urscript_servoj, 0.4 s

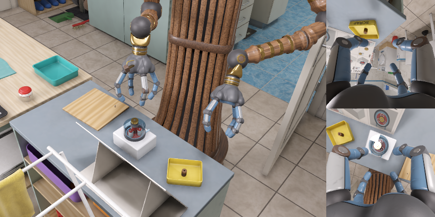R joints -10 -3 -2 114 -1 -93 152, 579 -133 224, 31 6 -95, -72 -64 -27, 99, tips 0 -59 179, 60 0 179, 0 60 179, -60 0 178. L joints 75 50 -128 111 -1 -58 32, 620 223 190, 65 -3 -76, -59 62 -52, 99, tips 0 59 179, 60 0 179, 0 -60 179, -59 0 178. Torso joints 655. Camera 1584 241 1069, -74 -19 -64, -29 95 5
servoj([-0.1797, -0.0521, -0.0369, 1.9891, -0.0111, -1.6153, 2.6526]) # right
rq_move(125) # right
set_thumb([0.000, -0.059, 0.179]) # right
set_index([0.060, 0.000, 0.179]) # right
set_middle([0.000, 0.060, 0.179]) # right
set_ring([-0.060, 0.000, 0.178]) # right
servoj([1.3151, 0.8646, -2.2393, 1.9420, -0.0115, -1.0149, 0.5592]) # left
rq_move(126) # left
set_thumb([0.000, 0.059, 0.179]) # left
set_index([0.060, 0.000, 0.179]) # left
set_middle([0.000, -0.060, 0.179]) # left
set_ring([-0.059, 0.000, 0.178]) # left
set_torso([0.655])

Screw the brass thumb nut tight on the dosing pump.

servoj([-0.1925, -0.2861, -0.0195, 2.1734, -0.0075, -1.3456, 2.4254]) # right
set_index([0.060, 0.000, 0.178]) # right
servoj([1.3142, 0.8643, -2.2386, 1.9409, -0.0108, -1.0149, 0.5589]) # left
